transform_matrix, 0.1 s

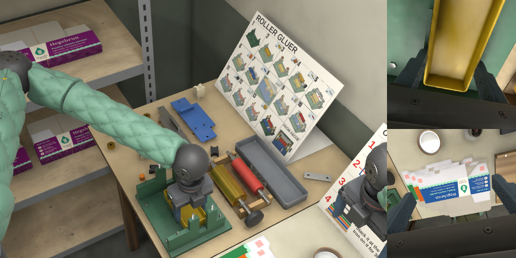R 752 2 303, 0 0 -100, 0 -100 0, 110. L 574 362 40, 0 1 -100, 100 1 0, 65. Base. Camera 226 -247 1103, 35 59 -73, 87 -49 1
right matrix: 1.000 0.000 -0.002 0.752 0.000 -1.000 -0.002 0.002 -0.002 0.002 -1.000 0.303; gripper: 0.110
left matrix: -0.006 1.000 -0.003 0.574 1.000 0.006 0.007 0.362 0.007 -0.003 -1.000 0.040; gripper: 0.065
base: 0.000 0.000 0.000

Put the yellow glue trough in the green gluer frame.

left matrix: -0.006 1.000 0.003 0.574 1.000 0.006 0.001 0.360 0.001 0.003 -1.000 0.040; gripper: 0.080
